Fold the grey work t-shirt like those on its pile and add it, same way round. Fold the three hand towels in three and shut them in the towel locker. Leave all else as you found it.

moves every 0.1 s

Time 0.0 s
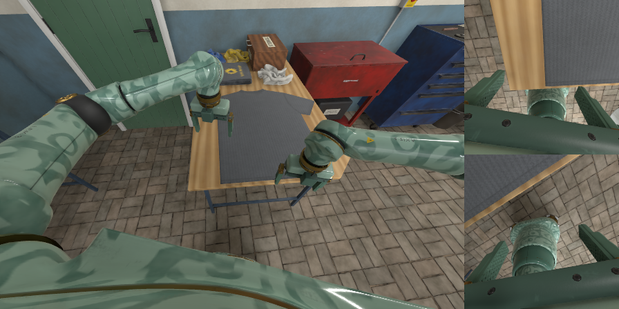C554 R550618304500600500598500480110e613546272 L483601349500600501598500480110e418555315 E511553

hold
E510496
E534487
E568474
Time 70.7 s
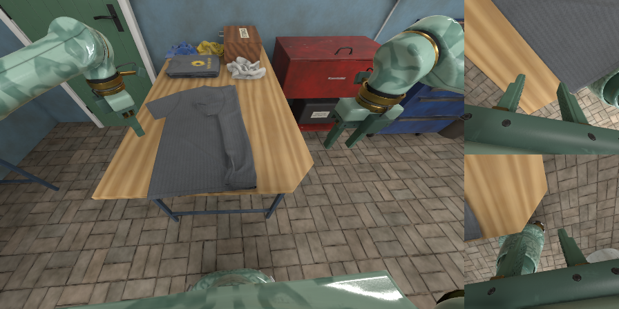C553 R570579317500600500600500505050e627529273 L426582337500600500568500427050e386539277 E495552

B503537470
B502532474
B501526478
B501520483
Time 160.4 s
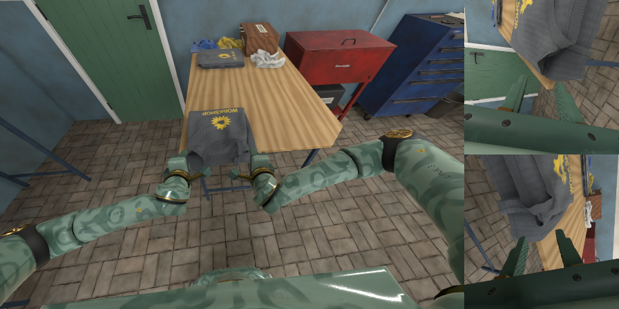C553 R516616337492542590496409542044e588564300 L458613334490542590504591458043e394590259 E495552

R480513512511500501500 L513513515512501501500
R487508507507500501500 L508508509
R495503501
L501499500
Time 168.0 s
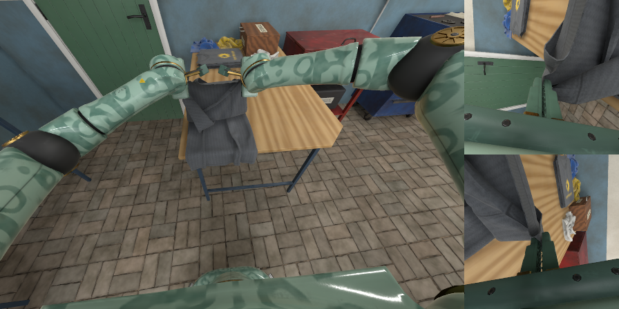C553 R511572396492550586495413550004e572525308 L455571393492550586505587451002e411557293 E495552

R500482506 L499482506
R500483505 L500483505
R499483503 L500483504
R499484502 L500484502
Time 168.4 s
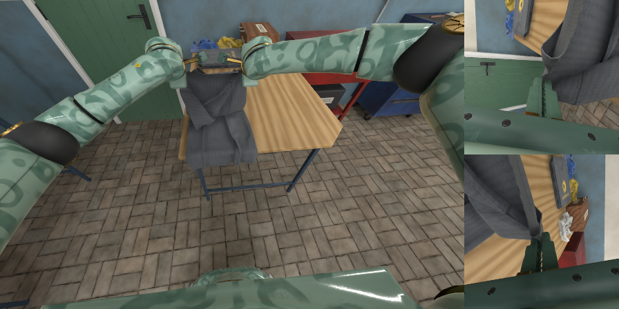C553 R511565398492550586495413550004e571522308 L455564395492550586505586450002e412552294 E495552

R500486501 L499486501
R501491500 L499492500
hold
hold
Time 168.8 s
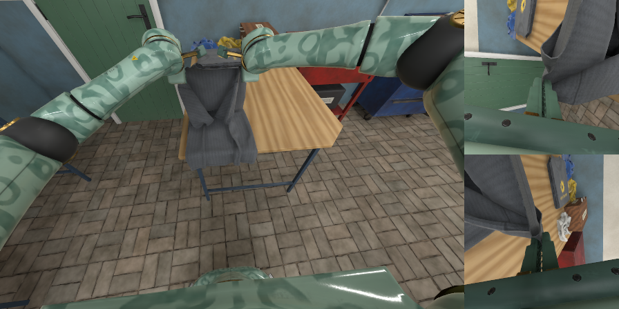C553 R511562398492550586495413550004e571520308 L455561396492550586505587450002e413551295 E495552

hold
L500499499
hold
R500499499
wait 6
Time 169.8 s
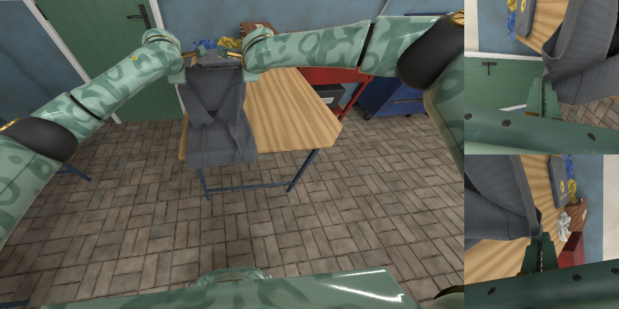C553 R511562398492550586495413550004e571520308 L455561396491550586505587450002e413551295 E495552

R501507490501500500500 L501507490502500500500
R502516481503500500500 L502516481503500500500
R503520477503500500500 L502520477503500500500
R503520477503500501500 L502520477503500501500
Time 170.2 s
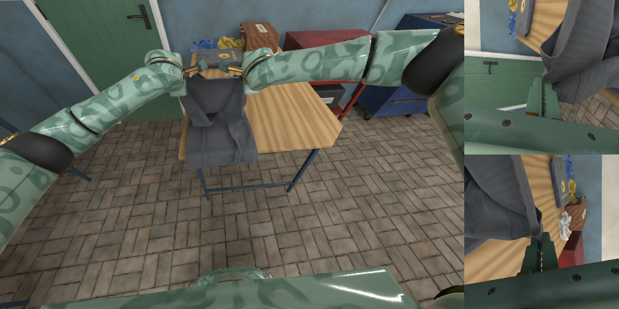C553 R512569391492547588495412547004e575523307 L455568388492547588505589454002e408556292 E495552

R503520478503500501500e510508499 L503520478503500501500
R503520478503500500500 L502520479503500500500
R503520478503500500500 L502519478503500500500
R502519479503500500500 L502519479503500501500e491513490
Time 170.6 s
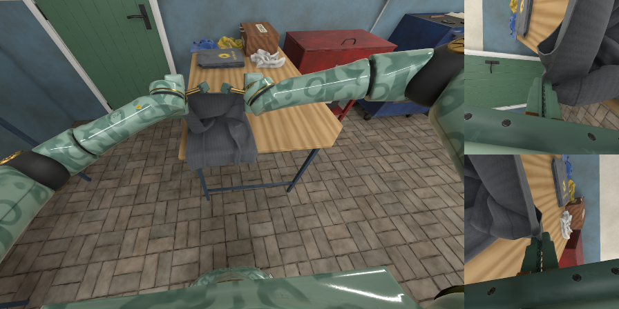C553 R513578382491543590496410542004e580527307 L456576379492542590504591458002e404564287 E495552

R502520479503500500500 L502520479503500501500
R503519479503501500500 L502519479503500500500
R503519480503501500500 L502519479503499500500
R502519480503500501500 L502519479503499501500
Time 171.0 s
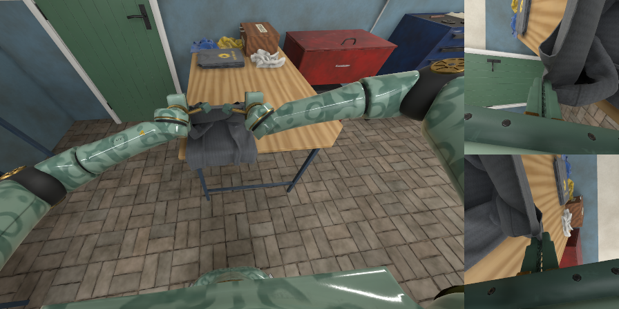C553 R513586373491538592496408538004e582534307 L457585370491538592504592462002e400570282 E495552

R502520479503500501500 L502520479503500501500
R502519479503500500500e501516499 L502519480503500500500
R502519480504500500500e500516499 L502519481503500500500
R502519480504500500500e500518499 L502519480504500501500
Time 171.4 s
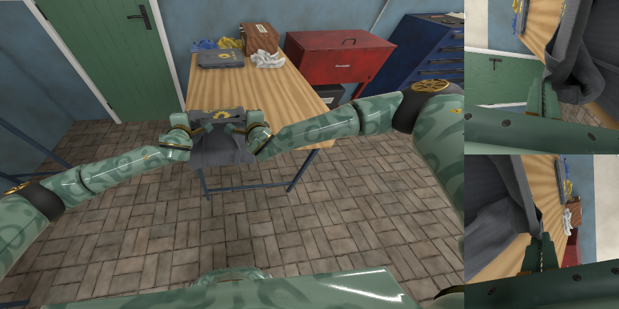C553 R514595364491534594497406534004e583541307 L458594362491534594503594466002e399577277 E495552

R503520480503500500500 L502519480504500501500
R503519481503501500500 L502518481503500501500
R502518480504501501500 L502519480503500500500
R502518480504500501500 L502519480504500500500
